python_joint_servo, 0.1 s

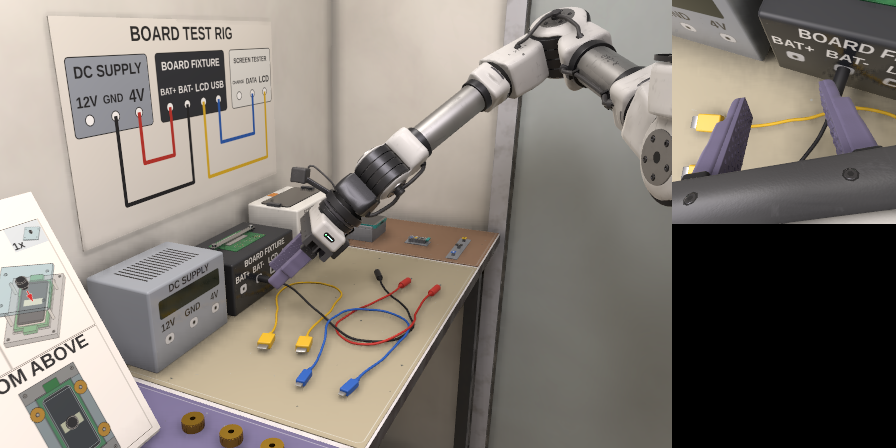R joints 50 111 -115 122 -132 22 62, 762 137 74, 52 49 -70, 68 -73 0, 54. Torso joints 642. Base. Camera 174 731 430, 59 -74 -32, -78 -62 0
arm.servo_j([0.868, 1.929, -2.002, 2.126, -2.298, 0.385, 1.079])
arm.gripper.move(0.054)
torso.move(0.642)
base.move(0.000, 0.000, 0.000)

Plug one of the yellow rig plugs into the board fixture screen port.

arm.servo_j([0.793, 2.058, -2.126, 2.083, -2.169, 0.139, 0.932])
torso.move(0.643)
